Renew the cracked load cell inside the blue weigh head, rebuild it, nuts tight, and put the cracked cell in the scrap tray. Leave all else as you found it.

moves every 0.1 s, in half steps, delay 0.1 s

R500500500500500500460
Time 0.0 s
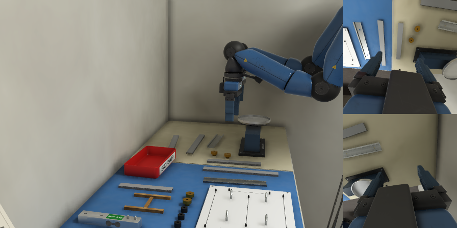C512 R577587718500600500532500595094e646542681 L554581611500600500532500595094e621547574

R506500489500490500460 L499494492499498504500
R516500472500472500460 L495486479498496512500
R527498451500452500460 L491476462499494520500
R536498434500436500460 L487466450498492528500
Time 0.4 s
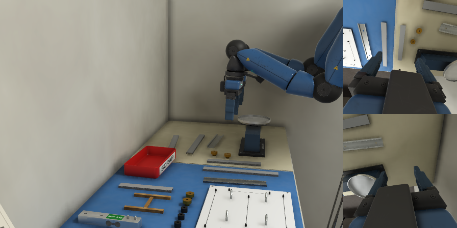C512 R579587714500600500517500598069e648543679 L553579608494600499530503595094e622547573

R543498423500426500467 L486462443497490532500
R546498418500420500500 L486462443497488532500
R544500417500420500500 L485464447498490530500
R544502419498420500500 L485468449498492526500
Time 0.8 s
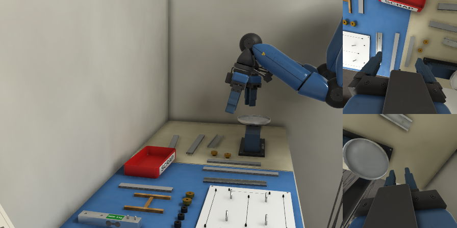C512 R587587700500600501469499595029e659549671 L550572598474596497522509597094e630551568

R544502421498418500500 L484464445500490526500
R544500419500418500500 L483456435502488529500
R541498423500424500500 L484452431502488529500
R536500432500434498500 L485454433502488529500
